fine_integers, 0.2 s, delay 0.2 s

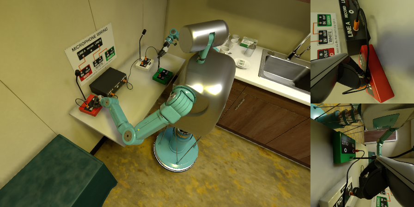R 479 -401 132, 56 32 -77, -41 91 8, 23, tips 15 20 124, 15 73 126, 6 44 74. L 641 287 53, 58 50 -64, -66 76 -1, 0, tips 15 -37 125, 16 -54 126, 7 -44 74. Base. Camera -10 675 960, 25 -55 -80, -88 -47 6
47900,-40084,13225,-4885,24143,2840,2349,1472,2013,12411,1507,7340,12561,649,4384,7398,64089,28723,5282,-8054,21495,3681,0,1536,-3691,12487,1639,-5369,12624,659,-4400,7372,0,0,0

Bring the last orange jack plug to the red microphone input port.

47906,-40078,13221,-4885,24145,2841,2336,1499,1941,12488,1466,7384,12538,645,4323,7399,63488,29870,5293,-8017,21529,3775,0,1581,-4640,12232,1769,-4443,12325,657,-4402,7280,15,3,-1
